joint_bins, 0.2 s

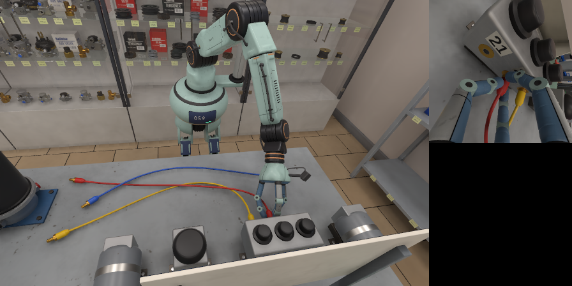R joints -18 44 95 60 -29 21, 685 130 915, 78 -16 -60, 11 -91 39, 15, tips 0 -3 142, 15 9 147, -19 19 150. Torso joints 278. Base. Camera 953 -137 1480, -71 17 -68, 17 98 7

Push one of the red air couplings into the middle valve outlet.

131 128 143 71 113 175 42 128 124 128 131 130 128 125 131 128 128 128 128 128
